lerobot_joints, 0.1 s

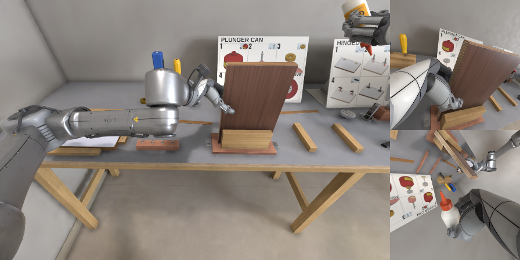R joints 51 52 12 80 -82 77 38, 705 -347 378, 95 30 7, -25 89 -37, 37, tips 14 24 134, 25 77 135, 7 78 135, -11 72 131. L joints 65 49 -58 132 32 -63 125, 596 -37 170, 10 -79 -61, -99 -10 -3, 39, tips 14 -24 134, 24 -78 136, 6 -78 135, -11 -78 132. Torso joints 565. Base. Camera 140 10 453, 75 10 -65, 13 -99 0
{"right_j1.pos": 51.1, "right_j2.pos": 52.4, "right_j3.pos": 11.9, "right_j4.pos": 80.3, "right_j5.pos": -81.8, "right_j6.pos": 77.2, "right_j7.pos": 38.1, "right_grip.pos": 35, "right_thumb_x.pos": 14.3, "right_thumb_y.pos": 24.4, "right_thumb_z.pos": 134.0, "right_index_x.pos": 25.3, "right_index_y.pos": 76.6, "right_index_z.pos": 135.3, "right_middle_x.pos": 6.8, "right_middle_y.pos": 77.7, "right_middle_z.pos": 134.9, "right_ring_x.pos": -11.3, "right_ring_y.pos": 72.1, "right_ring_z.pos": 131.2, "left_j1.pos": 65.2, "left_j2.pos": 48.8, "left_j3.pos": -58.3, "left_j4.pos": 131.6, "left_j5.pos": 32.2, "left_j6.pos": -63.3, "left_j7.pos": 125.1, "left_grip.pos": 37, "left_thumb_x.pos": 14.1, "left_thumb_y.pos": -23.6, "left_thumb_z.pos": 134.2, "left_index_x.pos": 24.5, "left_index_y.pos": -78.2, "left_index_z.pos": 135.7, "left_middle_x.pos": 6.5, "left_middle_y.pos": -78.4, "left_middle_z.pos": 135.3, "left_ring_x.pos": -11.2, "left_ring_y.pos": -78.3, "left_ring_z.pos": 131.5, "t1.pos": 565.3, "forward.pos": 0.0, "left.pos": 0.0, "turn_left.pos": 0.0}

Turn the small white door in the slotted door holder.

{"right_j1.pos": 50.6, "right_j2.pos": 52.3, "right_j3.pos": 12.0, "right_j4.pos": 80.7, "right_j5.pos": -81.8, "right_j6.pos": 77.0, "right_j7.pos": 38.1, "right_grip.pos": 21, "right_thumb_x.pos": 15.3, "right_thumb_y.pos": 53.4, "right_thumb_z.pos": 125.0, "right_index_x.pos": 22.4, "right_index_y.pos": 58.5, "right_index_z.pos": 130.4, "right_middle_x.pos": 5.7, "right_middle_y.pos": 66.4, "right_middle_z.pos": 131.7, "right_ring_x.pos": -11.3, "right_ring_y.pos": 71.9, "right_ring_z.pos": 131.2, "left_j1.pos": 64.3, "left_j2.pos": 47.9, "left_j3.pos": -59.2, "left_j4.pos": 131.1, "left_j5.pos": 29.8, "left_j6.pos": -62.3, "left_j7.pos": 125.8, "left_grip.pos": 32, "left_thumb_x.pos": 14.1, "left_thumb_y.pos": -28.6, "left_thumb_z.pos": 133.2, "left_index_x.pos": 24.5, "left_index_y.pos": -74.2, "left_index_z.pos": 134.7, "left_middle_x.pos": 6.5, "left_middle_y.pos": -76.4, "left_middle_z.pos": 134.3, "left_ring_x.pos": -11.2, "left_ring_y.pos": -77.4, "left_ring_z.pos": 131.5, "t1.pos": 568.5, "forward.pos": 0.0, "left.pos": 0.0, "turn_left.pos": 0.0}
